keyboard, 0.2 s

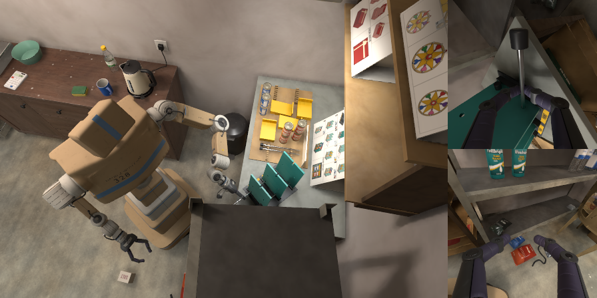R -431 1514 114, 69 52 -50, -56 -6 -83, 40, tips 0 -29 146, 0 28 147. L 86 1438 406, 63 72 -29, -44 64 62, 2, tips 0 10 145, 0 -9 146. Base. Camera 2306, -1 90 44, 100 1 0

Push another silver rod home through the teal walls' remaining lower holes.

L> d5 f1 w3 x2
